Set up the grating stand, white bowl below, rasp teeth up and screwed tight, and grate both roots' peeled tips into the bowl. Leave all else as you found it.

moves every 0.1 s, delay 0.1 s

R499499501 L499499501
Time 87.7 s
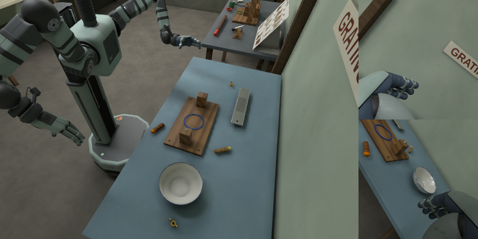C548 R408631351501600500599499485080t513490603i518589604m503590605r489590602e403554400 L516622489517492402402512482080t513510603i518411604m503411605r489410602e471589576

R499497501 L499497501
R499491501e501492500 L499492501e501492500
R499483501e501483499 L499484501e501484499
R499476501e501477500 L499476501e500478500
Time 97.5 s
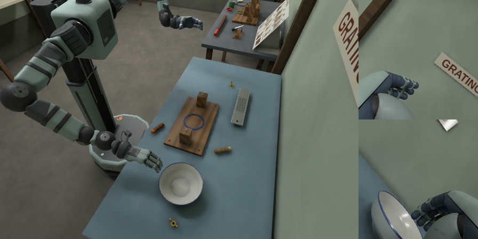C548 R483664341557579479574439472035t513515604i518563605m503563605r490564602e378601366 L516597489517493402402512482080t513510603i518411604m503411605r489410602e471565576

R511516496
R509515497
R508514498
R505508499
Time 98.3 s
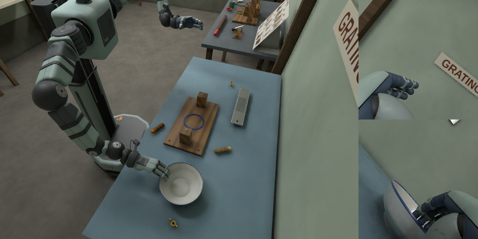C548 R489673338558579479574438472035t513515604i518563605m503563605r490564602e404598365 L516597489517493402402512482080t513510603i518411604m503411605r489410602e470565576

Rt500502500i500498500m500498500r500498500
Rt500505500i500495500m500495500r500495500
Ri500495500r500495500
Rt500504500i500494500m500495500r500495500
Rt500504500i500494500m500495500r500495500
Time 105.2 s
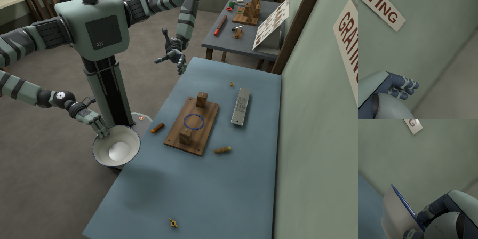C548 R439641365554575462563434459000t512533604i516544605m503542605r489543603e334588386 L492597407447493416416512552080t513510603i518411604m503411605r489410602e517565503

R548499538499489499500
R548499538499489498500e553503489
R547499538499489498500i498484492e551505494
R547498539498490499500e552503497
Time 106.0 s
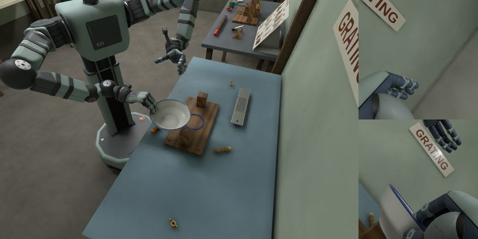C548 R481641397565573479571432482000t512532604i518543605m503542605r488543603e378588378 L493597407447492416416512552080t513510603i518411604m503411605r489410602e517565503

R546500537499489498500e544504514
R542504535499490499500e541506516
R536512530499491499500e536513516
R522530519e527528514
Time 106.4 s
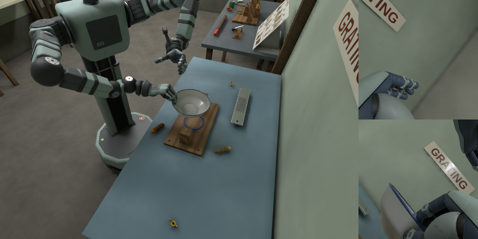C548 R500642412568572488572431494000t512532604i519543605m503542605r488543603e397590384 L493597408447492416416512552080t513510603i518411604m503411605r489410602e517565503

R508543509e516537512
R499532502t500520491r502494497
R498511500499500499500
hold
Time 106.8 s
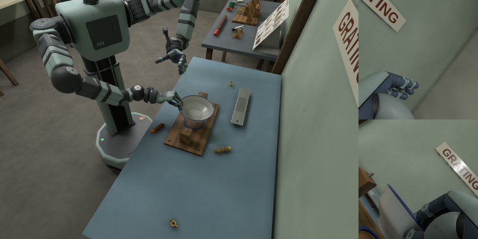C548 R505656416569572490572431496000t512532604i519543605m503542605r489544603e405601389 L493597407447492416416512552080t513510603i518411604m503411605r489410602e517565503

hold
hold
hold
R497499499
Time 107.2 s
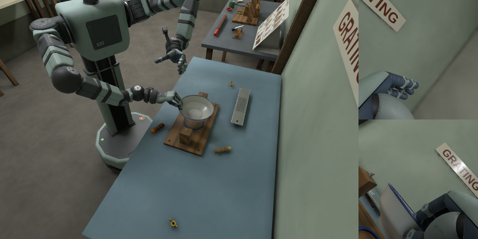C548 R505656416569572489572431497000t512532604i519543605m503542605r489544603e406601389 L493597408447492416416512552080t513510603i518411604m503411605r489410602e517565503

R497499498
hold
hold
hold
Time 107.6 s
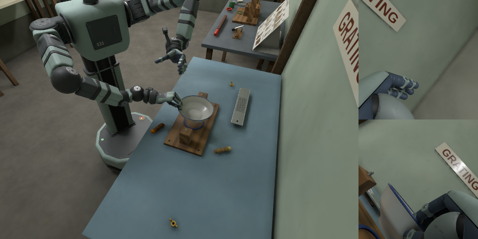C548 R505656415569572489572431497000t512532604i519543605m503542605r489544603e405601389 L493597408447492416416512552080t513510603i518411604m503411605r489410602e517565503

R497509500502500498500
R496518500504500497500
R496520501
R498515501501500498500
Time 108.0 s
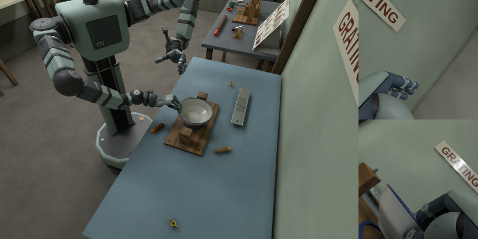C548 R504661415570571492571429494000t512532604i519543605m503542605r489544603e405605389 L493597408447492416416512552080t513510603i518411604m503411605r489410602e517565503

R498509501
hold
hold
hold
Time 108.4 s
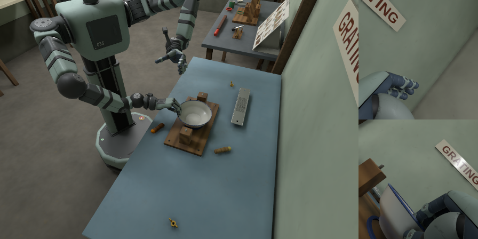C548 R504665415571570492570429494000t512532604i519543605m503542605r489543603e406609391 L493597408447492416416512552080t513510603i518411604m503411605r489410602e517565503

hold
R499502500t501520492i497483492
R499505501
R499506501
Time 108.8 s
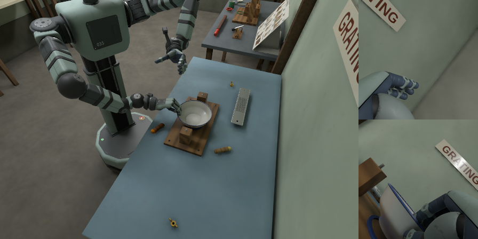C548 R504665415571570492570429494000t512532604i519543605m503542605r489543603e406609391 L493597408447492416416512552080t513510603i518411604m503411605r489410602e517565503

R499504501
R499504500
R499504500
hold
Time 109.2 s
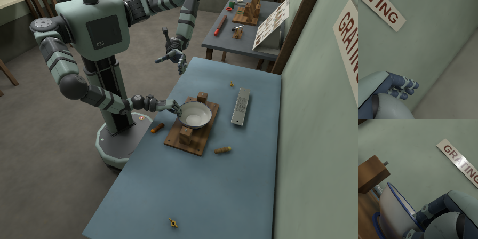C548 R504668415571570492570429494000t512531604i519542605m503542605r489543603e407611392 L493597408447492416416512552080t513510603i518411604m503411605r489410602e517565503

hold
hold
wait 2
R498498501m500499499r501495498
hold
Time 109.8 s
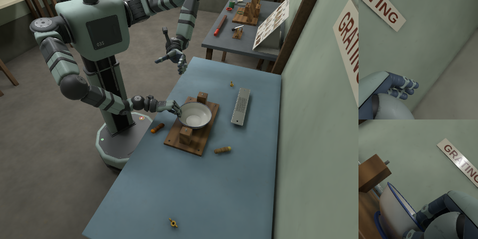C548 R504668415571570492570429494000t512531604i519542605m503542605r489543603e407612392 L493597408447492416416512552080t513510603i518411604m503411605r489410602e517565503

hold
R499499501
hold
Rt501516494i498488494m500499500r500496498
Rt500506498i499496498r500499499
